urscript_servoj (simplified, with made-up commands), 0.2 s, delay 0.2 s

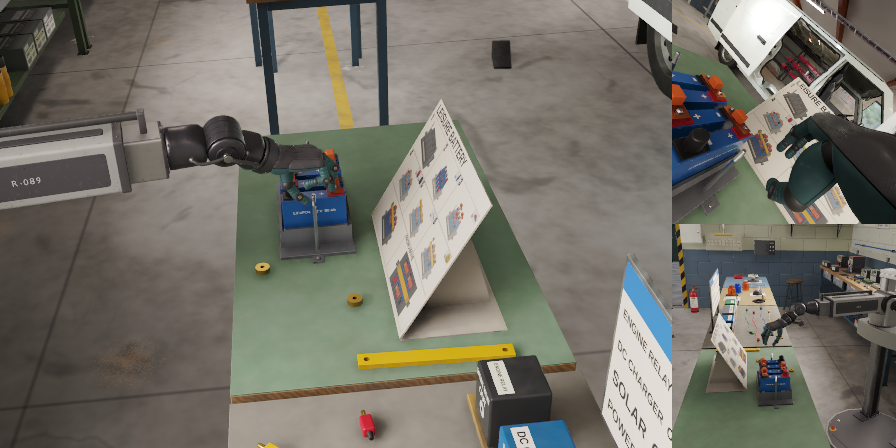R joints 14 89 44 15 -35 -22, 727 -119 174, 32 -5 -95, 95 0 32, 37, tips 15 21 122, 24 74 123, 6 74 123, -8 31 78, -18 32 70. Torso joints 701. Base. Camera 160 -1337 949, 38 76 -54, 88 -47 -5
servoj([0.2379, 1.5473, 0.044, 0.2701, -0.6024, -0.3897])
rq_move(152)
set_thumb([0.015, 0.021, 0.122])
set_index([0.024, 0.074, 0.123])
set_middle([0.006, 0.074, 0.123])
set_ring([-0.008, 0.031, 0.078])
set_little([-0.018, 0.032, 0.070])
set_torso([0.701])
set_base([0.000, 0.000, 0.0000])

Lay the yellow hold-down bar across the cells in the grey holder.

servoj([0.2403, 1.5462, 0.046, 0.2728, -0.6043, -0.3914])
set_thumb([0.015, 0.022, 0.122])
set_index([0.024, 0.073, 0.123])
set_middle([0.006, 0.073, 0.123])
set_little([-0.018, 0.032, 0.071])
set_base([0.023, -0.034, 0.0000])
